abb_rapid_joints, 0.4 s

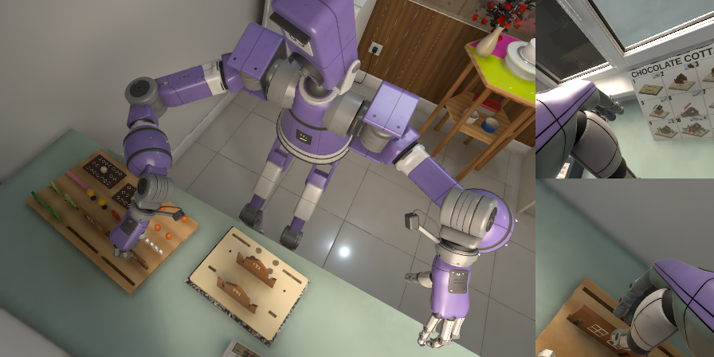R joints 86 51 -72 102 36 -74 58, 573 -251 91, -2 -14 -99, 99 -13 0, 14, tips 15 32 124, 24 61 126, 6 61 126, -10 40 66. L joints 100 69 -32 109 62 -114 50, 463 399 397, 0 0 -100, -86 -50 0, 96, tips 15 12 123, 21 -106 124, 4 -106 125, -13 -107 122. Torso joints 437. Base. Camera 802 145 1057, -55 -16 -82, -47 87 14
T_ROB_R: MoveAbsJ [86.4,51.4,-72.2,101.7,36.1,-74.0,58.3], vmax, fine, tool0;
T_ROB_R: g_MoveTo 13.6;
T_ROB_R: Set_thumb [14.6,32.4,124.2];
T_ROB_R: Set_index [23.6,60.9,125.5];
T_ROB_R: Set_middle [6.5,61.2,125.8];
T_ROB_R: Set_ring [-10.0,40.5,65.8];
T_ROB_L: MoveAbsJ [100.2,68.8,-31.9,109.4,62.2,-114.1,50.0], vmax, fine, tool0;
T_ROB_L: g_MoveTo 96.0;
T_ROB_L: Set_thumb [15.1,12.0,123.1];
T_ROB_L: Set_index [21.1,-105.7,124.2];
T_ROB_L: Set_middle [4.0,-106.2,125.3];
T_ROB_L: Set_ring [-12.5,-106.9,121.5];
Set_torso [436.5];
Set_base [0.0,0.0,0.0];

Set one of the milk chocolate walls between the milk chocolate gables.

T_ROB_R: MoveAbsJ [85.9,52.7,-71.8,100.7,36.5,-72.1,57.0], vmax, fine, tool0;
T_ROB_R: g_MoveTo 14.1;
T_ROB_R: Set_index [23.6,60.8,125.5];
T_ROB_R: Set_ring [-10.0,40.5,65.9];
T_ROB_L: MoveAbsJ [100.2,68.8,-31.9,109.4,62.2,-114.2,50.0], vmax, fine, tool0;
